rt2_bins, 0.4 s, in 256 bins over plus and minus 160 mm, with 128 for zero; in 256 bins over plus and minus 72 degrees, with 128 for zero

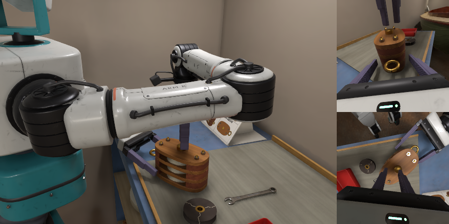R 436 -105 156, 1 0 -100, 61 79 0, 40. L 429 -24 42, 25 -91 -32, -96 -26 0, 116. Base. Camera -59 -652 552, 58 72 -38, 79 -62 1

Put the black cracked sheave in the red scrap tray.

0 98 56 129 128 128 123 176 117 166 150 136 130 129 24 128 128 128
